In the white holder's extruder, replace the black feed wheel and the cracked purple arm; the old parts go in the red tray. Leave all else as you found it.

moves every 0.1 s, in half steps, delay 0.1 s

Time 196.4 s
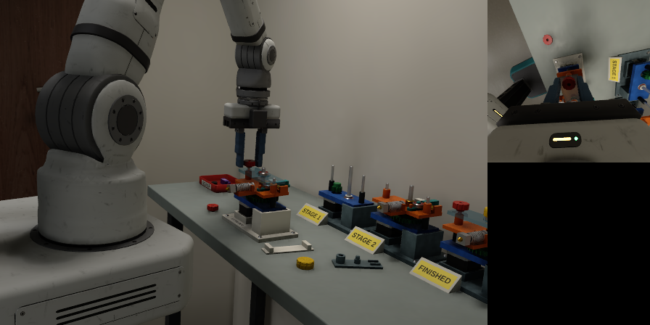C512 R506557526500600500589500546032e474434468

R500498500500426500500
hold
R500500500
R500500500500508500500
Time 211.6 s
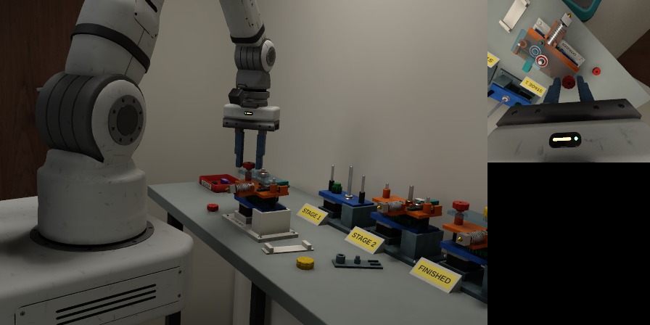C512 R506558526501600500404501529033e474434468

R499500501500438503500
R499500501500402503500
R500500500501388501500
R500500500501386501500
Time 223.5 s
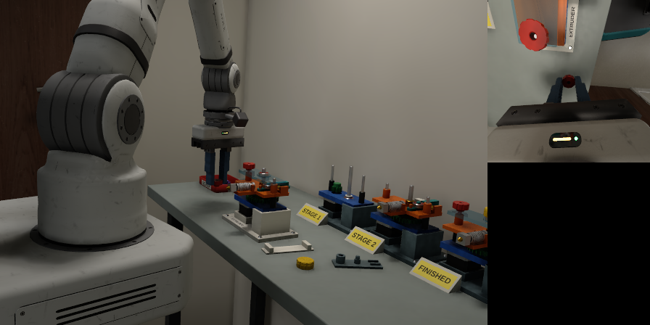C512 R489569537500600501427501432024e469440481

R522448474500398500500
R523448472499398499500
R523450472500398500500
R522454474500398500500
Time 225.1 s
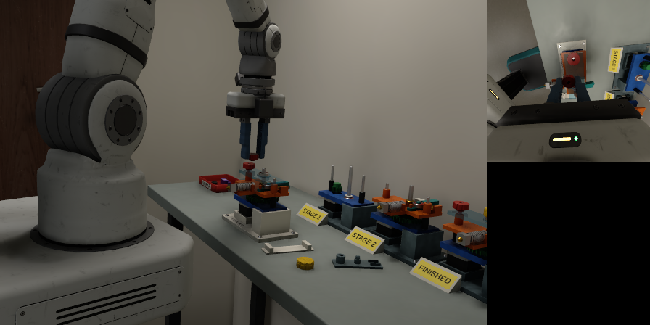C512 R508551515500600501584500554024e471429458

R522500474500398500500
R522500474500398500500
R523500472500398500500
R522500474500398500500
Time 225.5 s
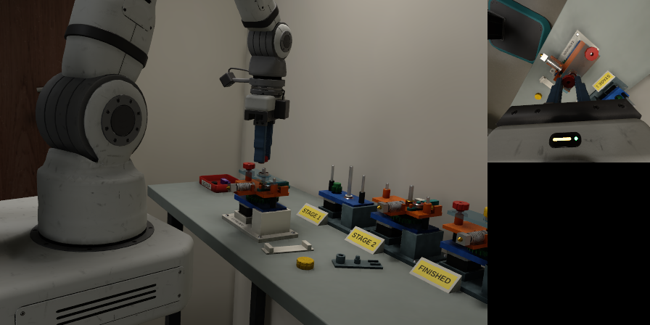C512 R512551509500600500526500597024e472429455

R522504474500398500500
R521508475500402500500
R518516481501422501500
R512520486501444501500
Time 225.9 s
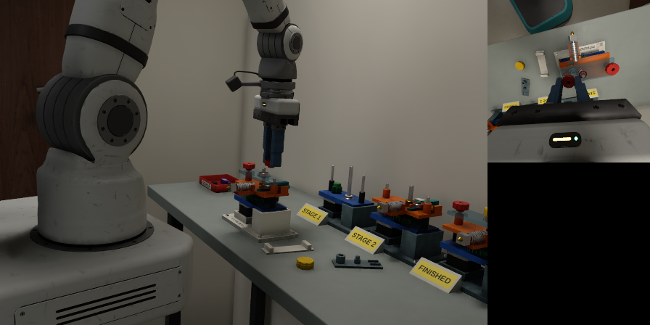C512 R517552504500600500457500590024e474428454

R506514492500468500500
hold
R500500500
hold
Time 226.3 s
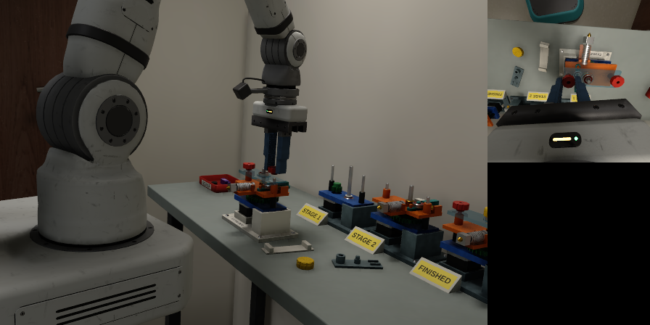C512 R518554503500600500440500580024e476429454

hold
R501504501
R501510501
R501512501
R500512500
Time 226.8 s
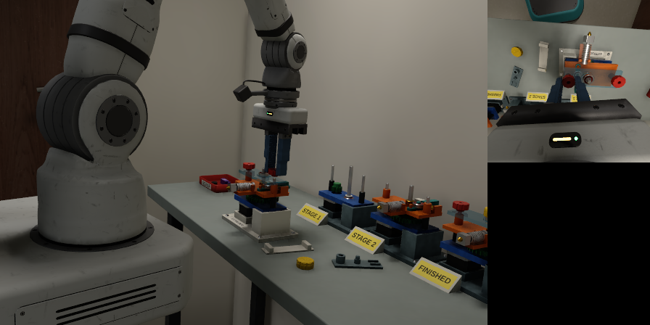C512 R518556503500600500440500580024e476430455

R499510499
R500498500
hold
hold
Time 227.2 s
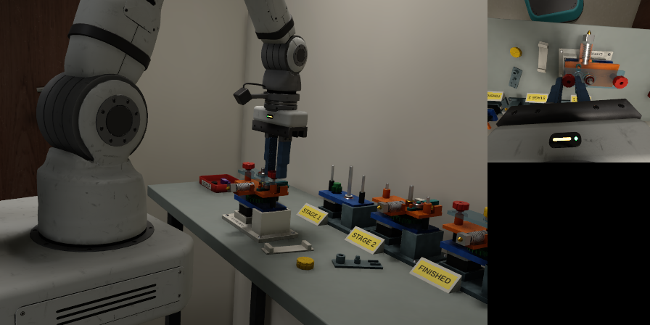C512 R518557503500600500440500580024e477430456

hold
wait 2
R500498500501546499500
R500500500501592499500
R500500500500614500500
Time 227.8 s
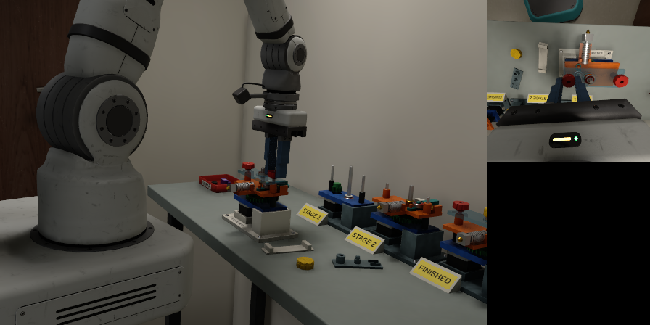C512 R518557503500600500450500587024e477430456

R500500500500614500500
R499500501500616500500
R499500501500616500500
R499500501500616500500
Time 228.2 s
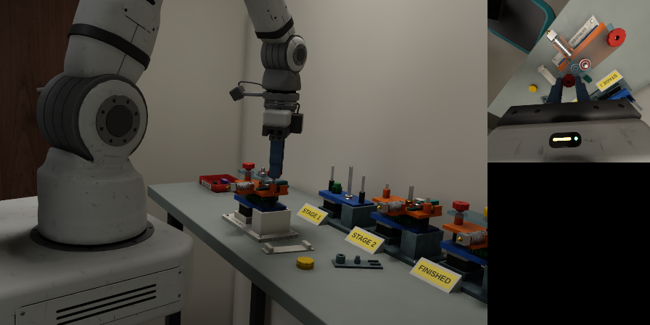C512 R519557503500600500530499595024e477430455

R500502503500616500500
R500502503500616500500
R500502503500614500500
R500502503500614500500
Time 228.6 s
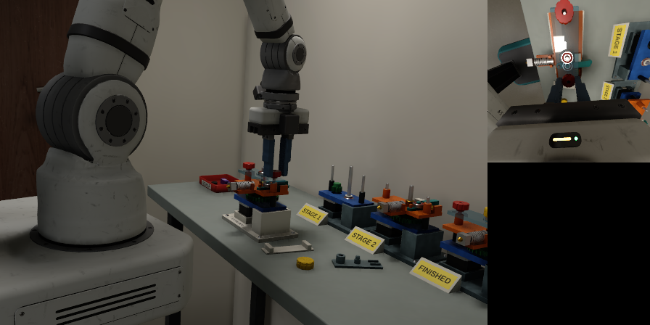C512 R518556502500600500591500541024e477430455

R500502503500616500500
R501502504500616500500
R501502504500616500500
R501500504501616499500
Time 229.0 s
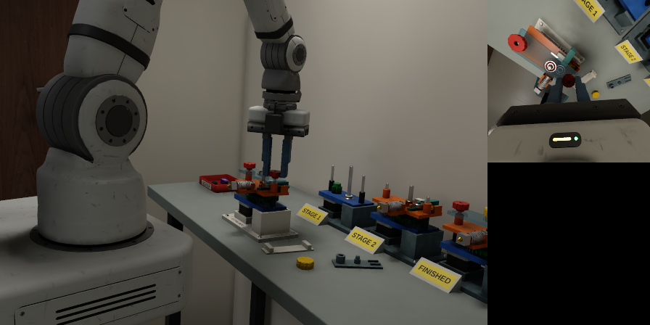C512 R518557502500600500592500460024e477430455

R501500504501616499500
R500500503501614499500
R500500500500614500500
R500500500500616500500
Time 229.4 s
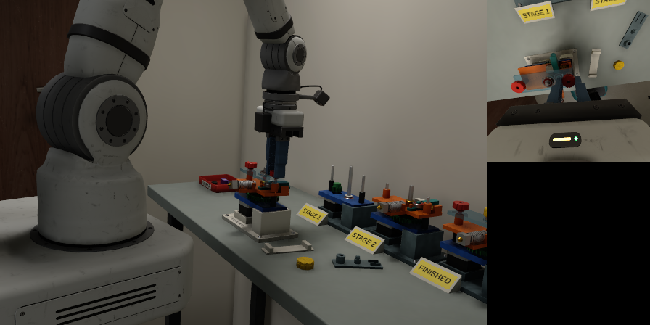C512 R518557503500600500532500405024e477430456

R501500501500616500500
R501500501500616500500
R501500501501616499500
R500500500501616499500
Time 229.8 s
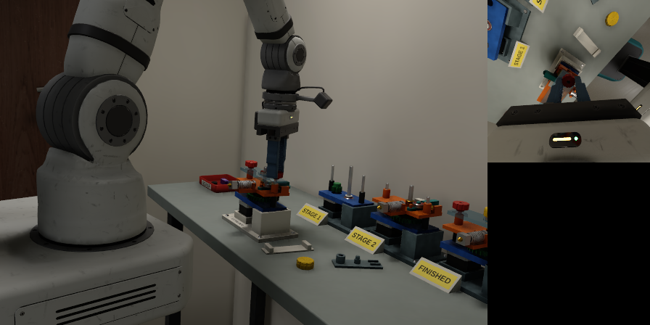C512 R518557503500600499451499413024e477430456

R501500501501616499500
R501500501501616499500
R501498501501616499500
R500498500501614499500
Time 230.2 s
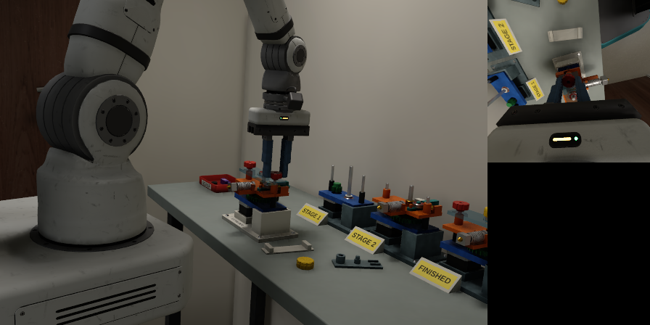C512 R518557503500600500402500479024e477430456

R500498500500608500500
R500496500500570500500
R500494500
R500492500
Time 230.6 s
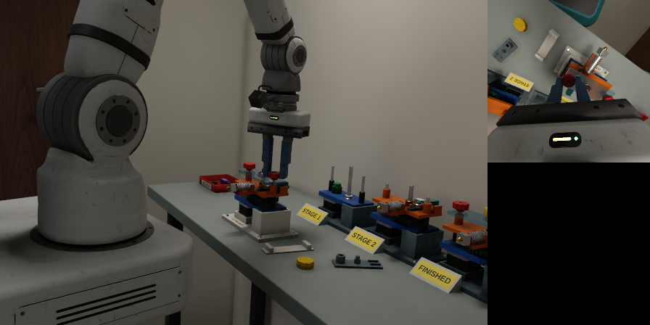C512 R518557503500600500412500547024e477430456

R500494500500500500500
R500498500
hold
hold
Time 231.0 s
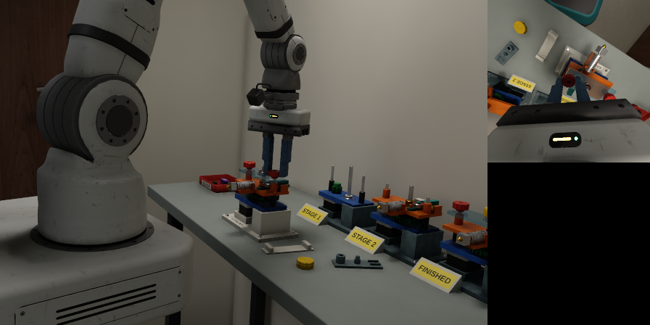C512 R519556503500600500413500549024e477430455

hold
R499500499
R497502500501500501510
R497502500501500501508
hold
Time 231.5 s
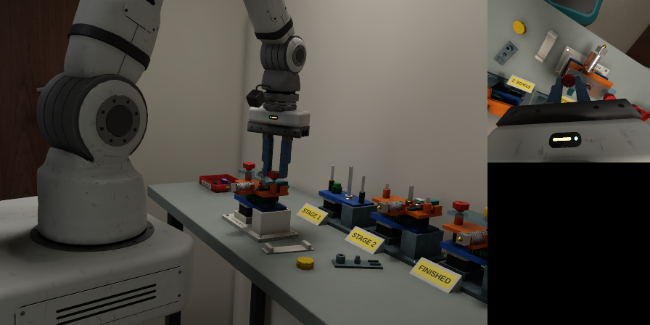C512 R518557503500600500413500549028e477430456

hold
R501500499500492500500
R501500499500450500500
R500500500500406500500
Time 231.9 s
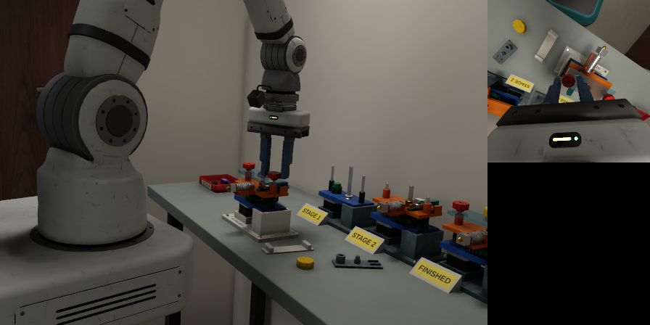C512 R518557503500600500410500544032e477430456

R500500500500382500500
R500500500500378500500
R500500500501376501500
R500500500501376501500
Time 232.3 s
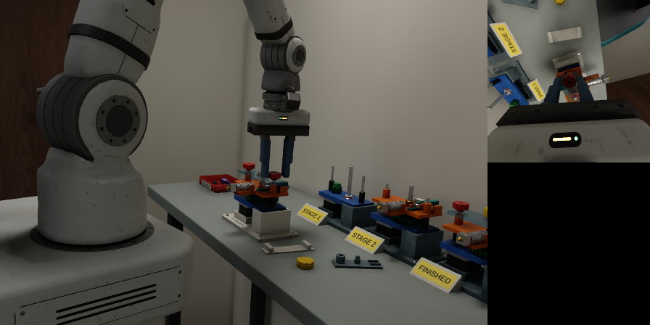C512 R518557503500600500407500462032e477430456

R500500500501378501500
R500500500503378500500
R500500500501376499500
R499498499500376500500
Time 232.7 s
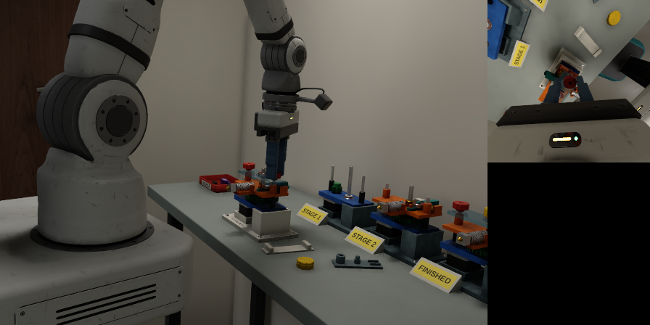C512 R518557503500600501483501402032e477430456

R499498499500376500500
R500500500501378501500
R500500500500378500500
R500500500500376500500
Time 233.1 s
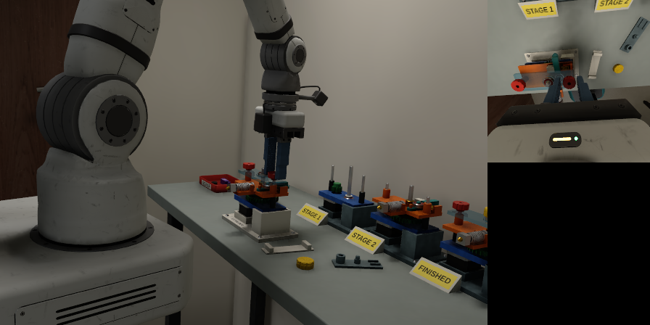C512 R518557503500600501557501418032e477430455

R500500500500376500500
R500500500501378501500
R500500500501378501500
R500498500500376500500
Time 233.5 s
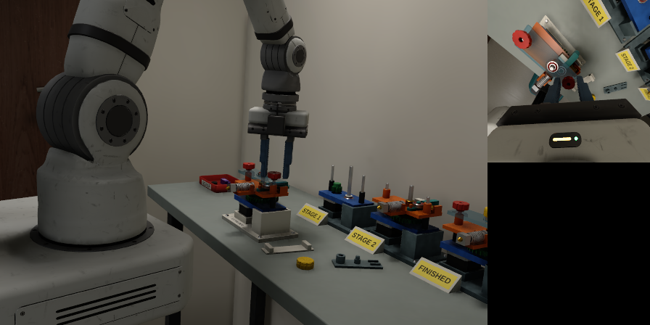C512 R518557503500600500600500493032e477430456

R500498500501376499500
R500500500501384499468
R500500500500426500500
hold
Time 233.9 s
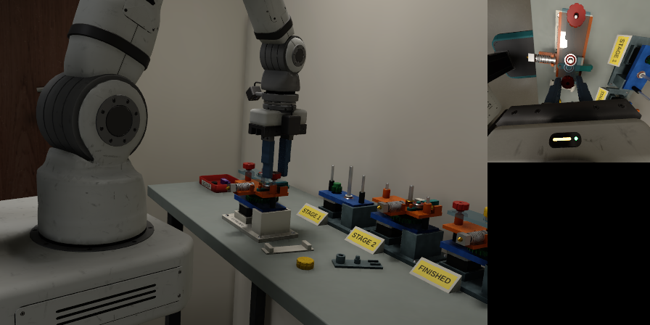C512 R518557503500600500572500570025e477430456

hold
R500500500500508500500
R500500500500550500500
R500500500500596500500
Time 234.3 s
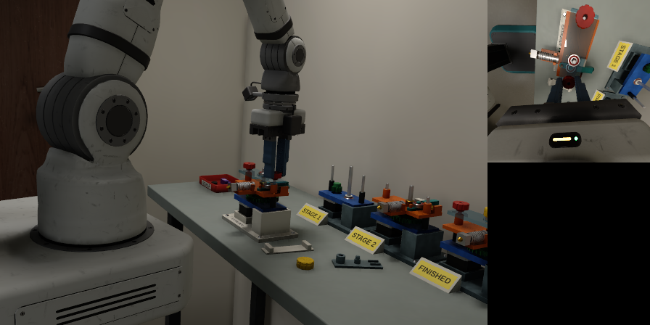C512 R518557503500600500572500569024e477430456

R500500500500618500500
R500500500500622500500
R500500500500622500500
R500500500500624500500
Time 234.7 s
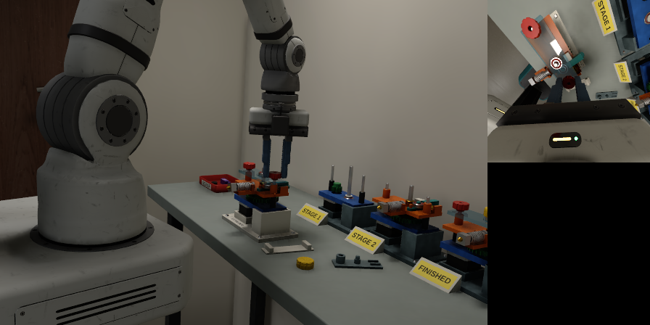C512 R518557503501600500600499492024e477430456

R500500500500624500500
R499500501501624501500
R499500501501622501500
R499500501501622501500
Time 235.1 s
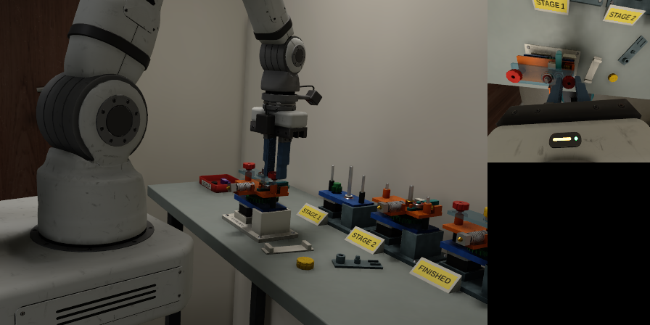C512 R518557503501600500556500417024e477430456

R499500501501624501500
R499500501500624500500
R500500503500624500500
R500500503500624500500
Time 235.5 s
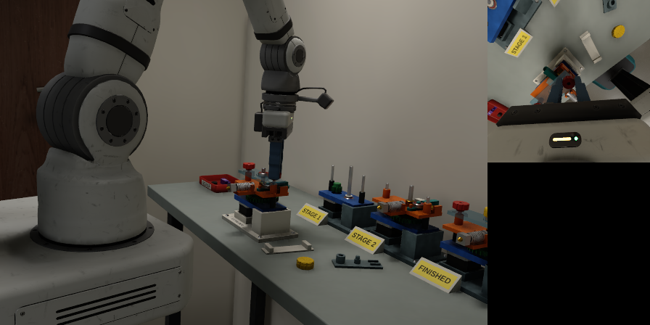C512 R518557502500600500471500404024e477430456

R500500503500624500500
R500500503500624500500
R500500503501622499500
R500500503501622499500
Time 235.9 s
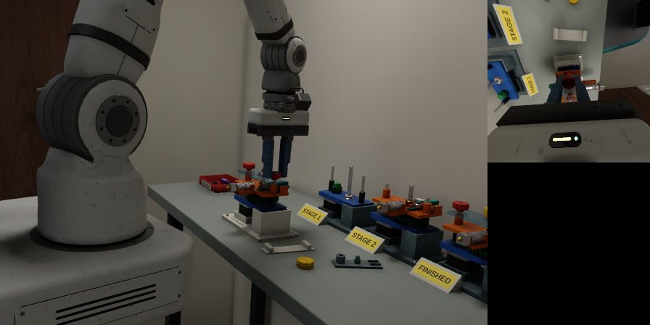C512 R518557502500600500407500463024e477430456

R500500503500624500500
R500500503500616500500
R500500503500574500500
hold
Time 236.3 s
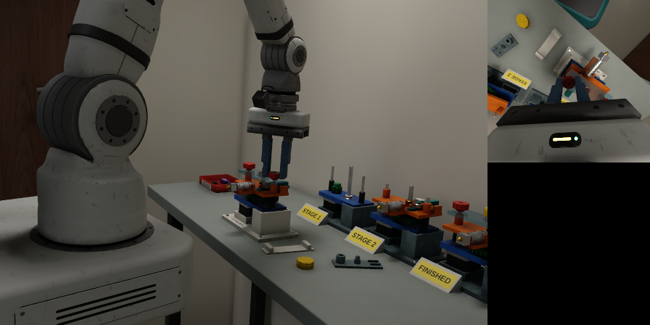C512 R518557502500600500410500544024e477430456

R500500503501504499500
hold
R500500503500500500500
hold
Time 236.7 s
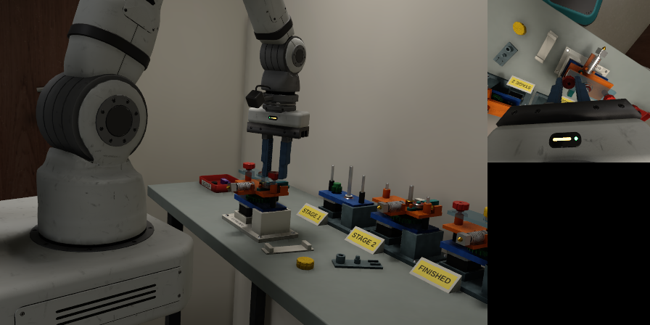C512 R518557502500600500413500549024e477430456

hold
R500500500500500500500
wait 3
R500500500500500500510
R500500500500500500508
hold
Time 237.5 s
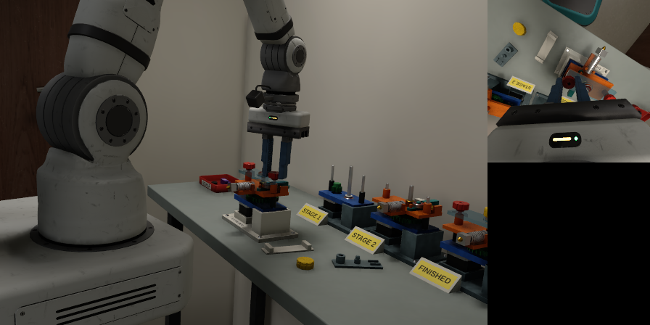C512 R518557502500600500413500550024e477430456

hold
R500500500500496500500
R500500500500458500500
R500500503501412499500
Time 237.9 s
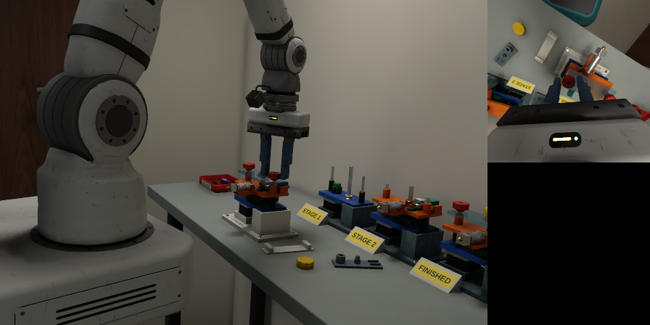C512 R518557503500600500413500549032e477430456

R500500503501384499500
R500500500500378500500
R501500499501376501500
R500500500501376501500
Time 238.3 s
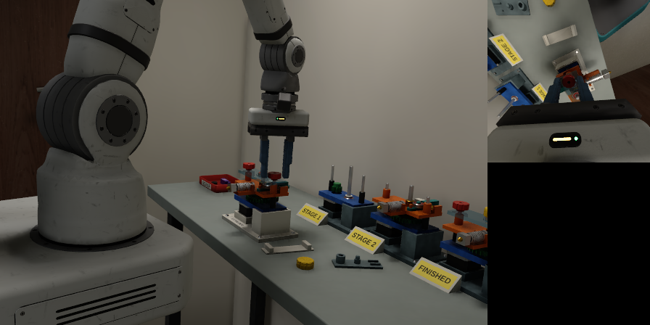C512 R518557503501600500403501477032e477430456

R500500500500376500500
R499500499500376500500
R500500500501378501500
R500498500501378501500
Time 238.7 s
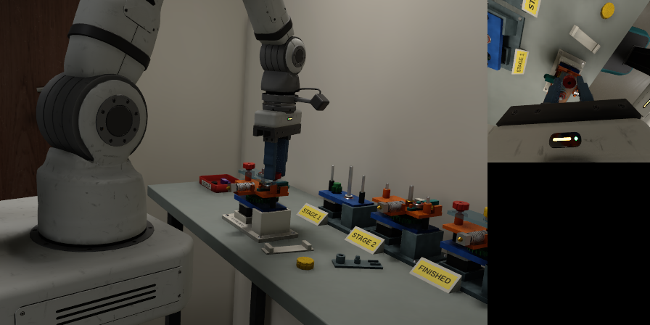C512 R518557503500600500458500409032e477430456

R500498500500376500500
R500500500501376499500
R500500500500376500500
R500500497500376500500
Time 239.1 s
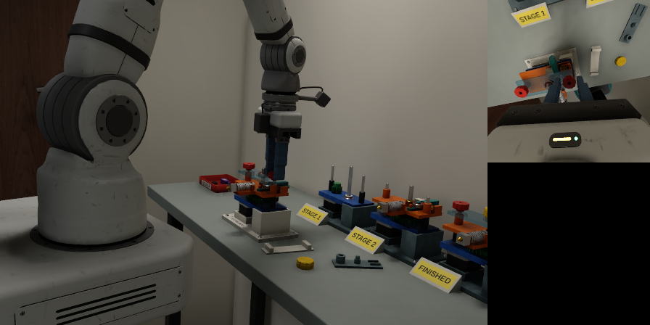C512 R518557503500600500544500410032e477430456

R500500500501378501500
R500500500501378501500
R500500500500376500500
R500500500501376499500
